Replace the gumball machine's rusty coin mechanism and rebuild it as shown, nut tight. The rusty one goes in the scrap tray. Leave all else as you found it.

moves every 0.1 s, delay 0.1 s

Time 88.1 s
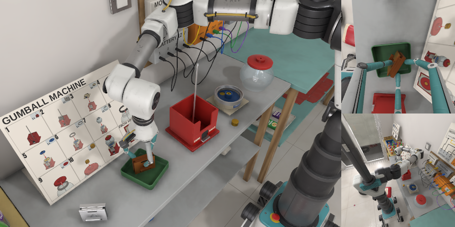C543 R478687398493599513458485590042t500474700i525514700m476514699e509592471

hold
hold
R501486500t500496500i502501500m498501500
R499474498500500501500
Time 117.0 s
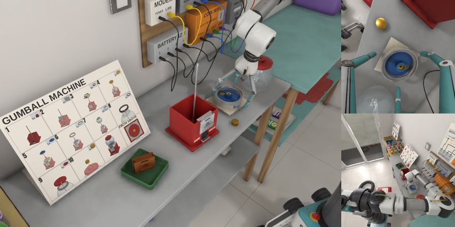C543 R563687483483597519434475571145t500422700i569540700m431540700e626586536

Rt500503500i497499500m503498500
R502500499t500511501i488493502m512493502
Rt500502500i498499500m503498500
Rt500496499i502501499m497502499
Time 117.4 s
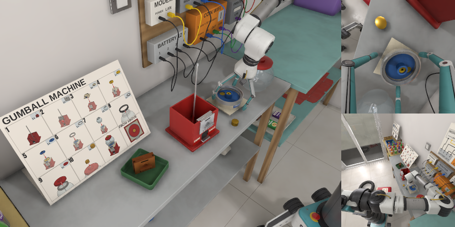C543 R563691483483597518434475571127t500431700i561535701m440535701e625587536

Ri505503499m494504499
Rt500497500i502502499m496502499
Rt500508501i495498500m506496500
Rt500513500i490494500m510494500
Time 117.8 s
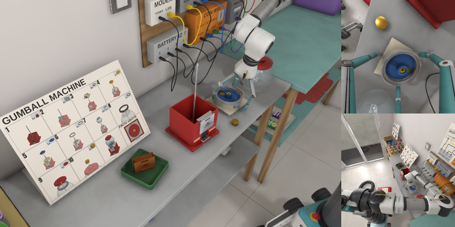C543 R563691483483597518434475571138t500425699i565538700m434538699e625587536

Rt500512500i490494500m511494500
Rt500511500i501500500m501500500
Rt500512500i501502500m500501500
Rt500512500
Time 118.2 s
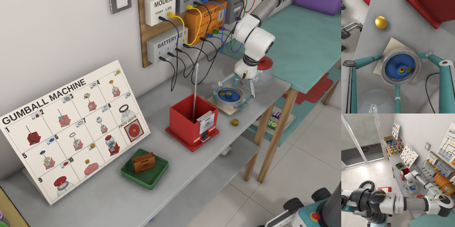C543 R563691483483597518434475571120t500440700i561534699m440533699e625587536

Rt500501500i495498501m505498501
Rt500508499i481489501m519489501
Rt500520497i465480499m535480498
Rt500530495i455475496m544476495
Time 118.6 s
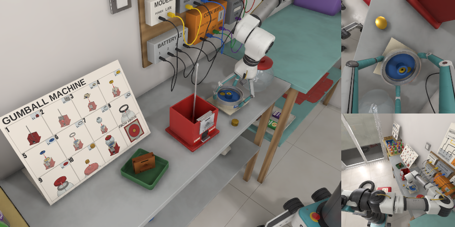C543 R563691483483597518434475571114t500448699i561534700m441533700e625587536

Ri455476496m544477495
Rt500527496m544477495
Rt500526496
Rm545477495
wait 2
R501488499
R500477499i454477496m545478495
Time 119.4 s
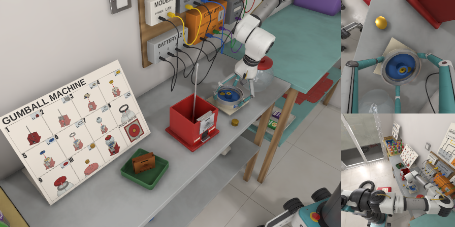C543 R563691483482597519434474571110t500451698i560534700m442532700e625587536

R499466497
R497459493
R493450488
R489443485
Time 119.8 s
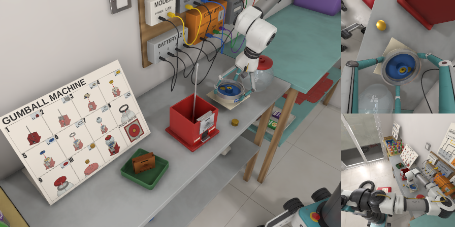C543 R563681482483597518434475571110t500451698i560534700m442532700e627586537

R486439483
R486438482t500525497m546479495
R485439481
R485439480
